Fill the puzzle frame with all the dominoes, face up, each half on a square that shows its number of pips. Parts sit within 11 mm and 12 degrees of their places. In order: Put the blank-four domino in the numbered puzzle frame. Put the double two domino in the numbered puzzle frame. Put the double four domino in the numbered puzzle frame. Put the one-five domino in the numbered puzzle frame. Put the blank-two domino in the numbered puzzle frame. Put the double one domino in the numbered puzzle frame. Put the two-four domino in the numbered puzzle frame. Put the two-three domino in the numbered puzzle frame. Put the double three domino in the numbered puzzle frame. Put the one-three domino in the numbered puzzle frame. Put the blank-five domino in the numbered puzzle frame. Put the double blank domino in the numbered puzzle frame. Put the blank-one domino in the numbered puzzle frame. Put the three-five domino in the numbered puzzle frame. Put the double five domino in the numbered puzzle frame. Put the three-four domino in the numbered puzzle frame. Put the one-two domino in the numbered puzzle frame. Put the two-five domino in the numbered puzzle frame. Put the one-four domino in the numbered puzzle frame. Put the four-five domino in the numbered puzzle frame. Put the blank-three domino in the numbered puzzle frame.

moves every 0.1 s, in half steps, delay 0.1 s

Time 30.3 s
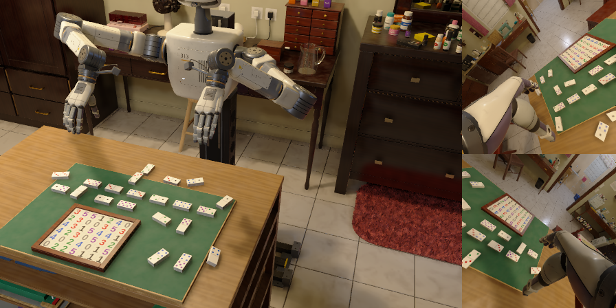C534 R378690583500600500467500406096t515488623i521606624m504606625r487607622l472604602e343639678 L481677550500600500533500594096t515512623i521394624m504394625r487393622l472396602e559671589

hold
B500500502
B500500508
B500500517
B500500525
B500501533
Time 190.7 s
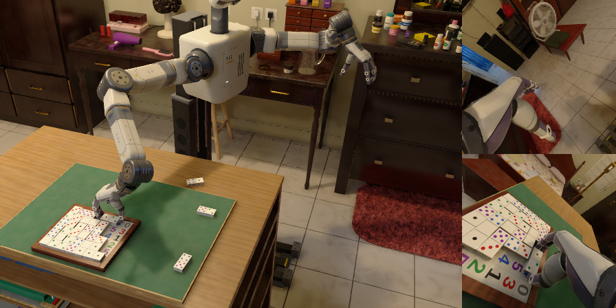C534 R406739518497600500405497532057t516509625i524581626m507581626r490543556l478542551e407655580 L625677658500600500420500560096t515512623i521394624m504394625r487393622l472396602e612672744

R502492499505500515500t500495500i500507500m500508500r500499502l500499501
R500486500507500523500t499497500i500505500m500506500r500500504l501498505
R487490504506500517500r500499504l500499504
R473496509r500497504l501498504
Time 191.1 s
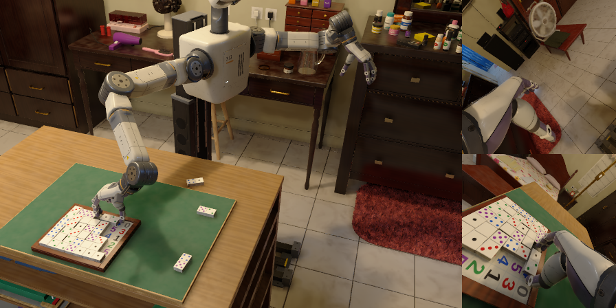C534 R406738519488599503406487532068t516505625i524588626m507588626r490542558l478540552e408659579 L625677658500600500420500560096t515512623i521394624m504394625r487393622l472396602e612672744

R470498511t500501500r500497504l500499504
R476498510r500499505l501500504
R488490504
R502482499500498500500
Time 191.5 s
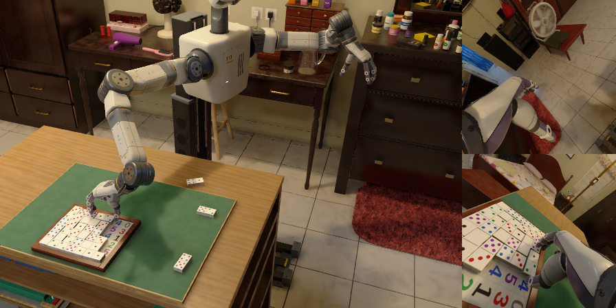C534 R401737520485599504406484531069t515505624i524588626m507589625r490540564l478539558e408656580 L625677658500600500420500561096t515512623i521394624m504394625r487393622l472396602e612672744

R521474501500492500500m499500500l500500501
R538472506501482497500
R574478510504460494500
R610486515506440490500
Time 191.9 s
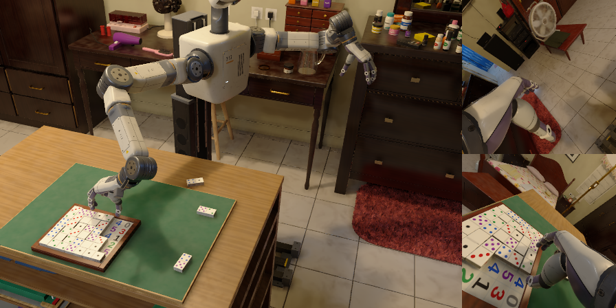C534 R404733521485599504405485526068t515505624i524588626m506589625r490540566l479539560e407652581 L625677658500600500420500560096t515512623i521394624m504394625r487393622l472396602e612672744

R630492519510430488500
R634494519511428490500
R634496519511428495500
R631500518512430496500
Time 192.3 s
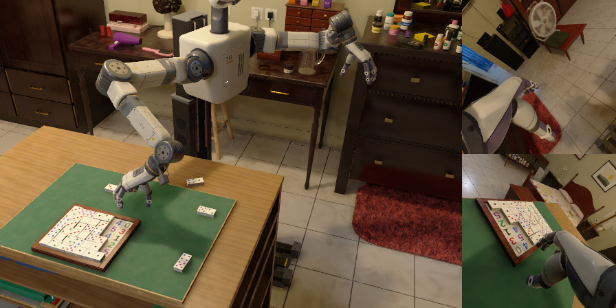C534 R429730524490599504403491479068t515505624i524588626m506589625r490540566l479539560e406650582 L625677658500600500420500560096t515512623i521394624m504394625r487393622l472396602e612672744

R631502518513430498500
R633504517511428499500
R634506519508428503500
R632512520507430505500
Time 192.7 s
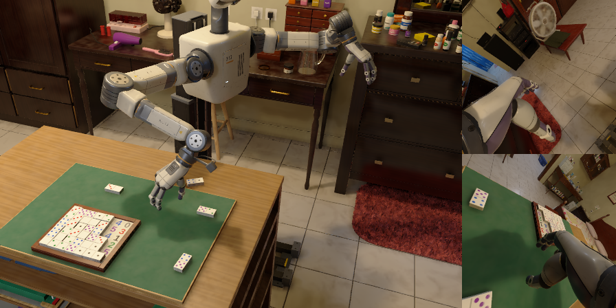C534 R456730528488599506425495434068t515505624i524588626m506589625r490540566l479539560e409660578 L625677658500600500420500560096t515512623i521394624m504394625r487393622l472396602e612672744

R611528517506442504500
R588542512504454503500
R557538507502470504500
R534526506501482502500
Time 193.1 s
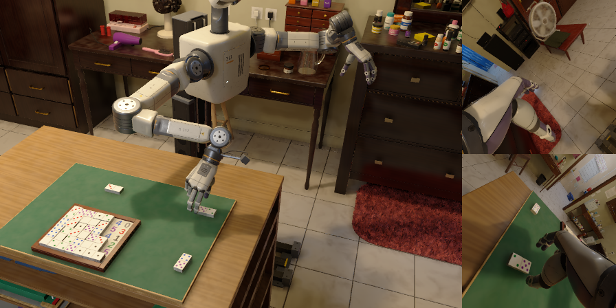C534 R479735531482598504460497408068t515505624i524588626m506589625r490540566l479539560e417680573 L626677658500600500420500560096t515512623i521394624m504394625r487393622l472396602e612672744

R514510502500492500500
hold
hold
hold
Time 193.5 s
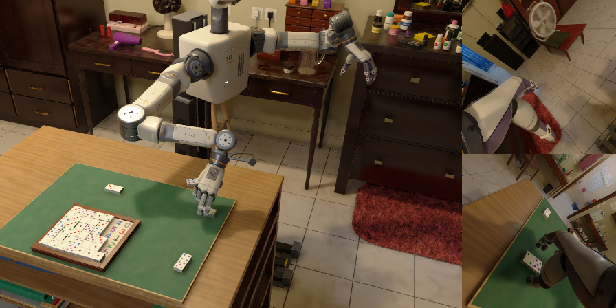C534 R484738532481598503468497405068t515505624i524588626m506589625r490540566l479539560e420684573 L625677658500600500420500561096t515512623i521394624m504394625r487393622l472396602e612672744

hold
Rt500505500i500496500m500495500
R497504499
R496514500i500496500m500495500
R494526501t500504500i500495500m500495500
R496522500t500504500m500495500
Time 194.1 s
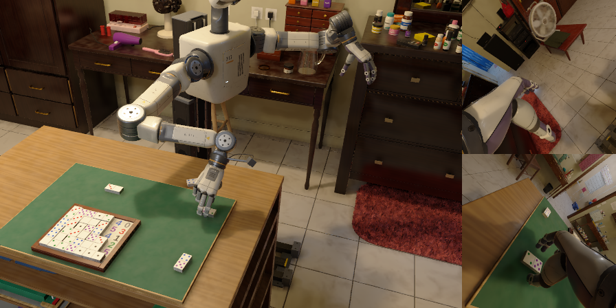C534 R483739532481598503468497405060t515510625i524584626m506584626r490540566l479539560e419684573 L625677658500600500420500560096t515512623i521394624m504394625r487393622l472396602e612672744

R498514501t500504500i500495500m500495500
Rt500504500i500495500m500495500
Rt500504500i500495500m500495500
Rt500504500i500494500m500495500
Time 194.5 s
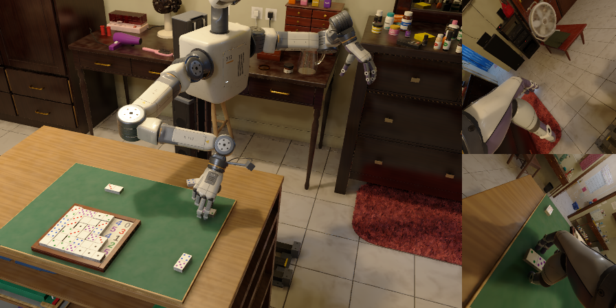C534 R483743532481598503468497405049t515514625i524578626m506578626r490540566l479539560e419685573 L625677658500600500420500560096t515512623i521394624m504394625r487393622l472396602e612672744

Rt499504500i500494500m500495500
Rt499504500i500494500m500495500
Rt500504500i500494500m500495500
Rt500505500i500494500m500495500
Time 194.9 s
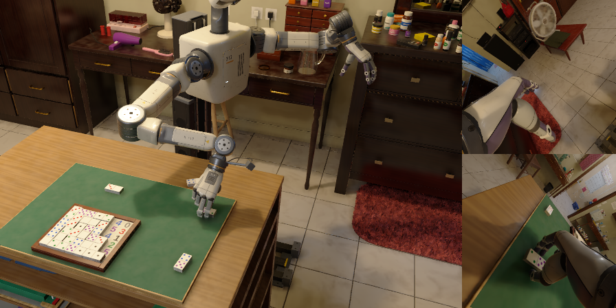C534 R483743532481598503468497405037t515519625i524571626m506571626r490540566l479539560e419685573 L625677658500600500420500560096t515512623i521394624m504394625r487393622l472396602e612672744

Rt500505500i500494500m501495500
Rt500505500i500494500m501494500
Rt500502500i499498500m500494500
Rt500503499i499497499m500499499
